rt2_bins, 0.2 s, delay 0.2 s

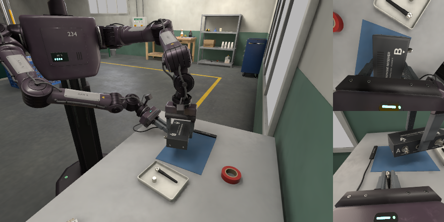R 477 332 32, 70 55 -47, 62 -78 1, 14. L 601 319 83, 0 0 -100, -67 -74 0, 75. Camera 1069 -7 457, -78 44 -44, 49 87 1

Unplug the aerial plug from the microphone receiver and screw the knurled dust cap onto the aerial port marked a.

0 128 128 125 129 129 128 195 128 128 128 128 128 128 105
